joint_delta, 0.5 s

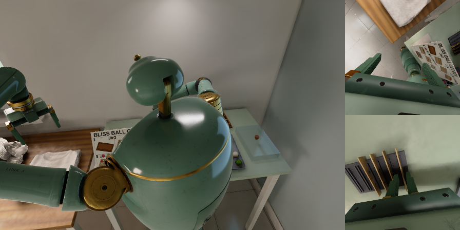R joints 75 55 -97 95 -127 82 60, 452 -314 62, 1 0 -100, -64 -77 -1, 20. L joints 137 51 -112 101 160 -121 88, 425 277 433, 0 0 -100, 0 -100 0, 110. Torso joints 415. Base. Camera -295 303 891, 56 -56 -61, -72 -69 -3

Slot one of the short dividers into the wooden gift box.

R471482500468500473502500
